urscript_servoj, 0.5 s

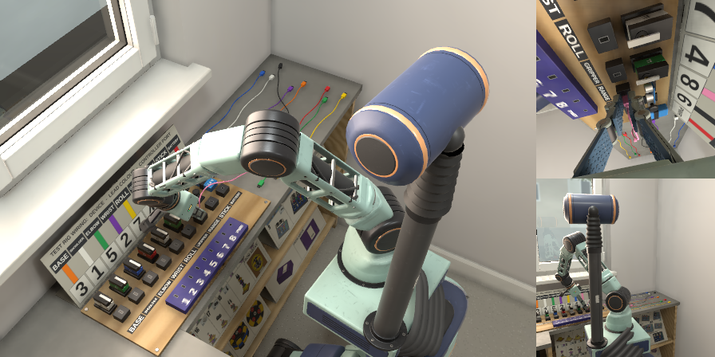R joints -54 36 -31 106 -14 53 120, 464 105 57, 8 -50 -86, 99 12 2, 11. Torso joints 214. Base. Camera -216 727 1187, 40 -54 -74, -81 -59 0
servoj([-0.9510, 0.6243, -0.5347, 1.8487, -0.2488, 0.9296, 2.0955])
rq_move(235)
set_torso([0.214])
set_base([0.000, 0.000, 0.0000])

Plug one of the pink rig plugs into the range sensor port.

servoj([-0.9463, 0.6253, -0.5314, 1.8530, -0.2437, 0.9241, 2.0908])
rq_move(216)
